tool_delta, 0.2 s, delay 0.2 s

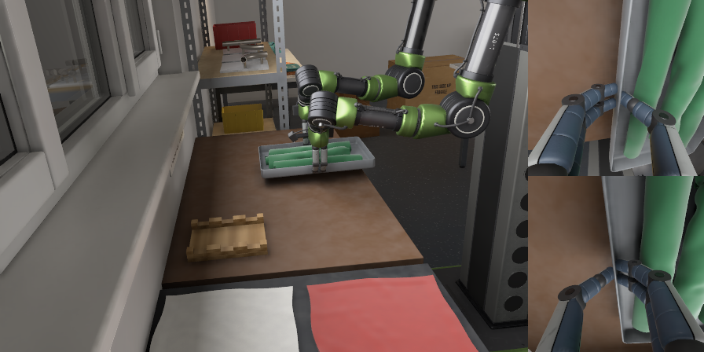R 112 517 1479, 0 100 0, 4 0 -100, 0, tips 0 -8 145, 12 6 146, -12 6 146. L 120 517 1260, -2 98 21, -4 -21 98, 0, tips 0 10 144, 12 -5 146, -12 -5 145. Base. Camera 1370, -3 39 92, 100 7 0

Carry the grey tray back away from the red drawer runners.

R500500499500500500501t500519490i500485493m500479489 L500500498500500500500t500480490i500517491m500514493 B500491500
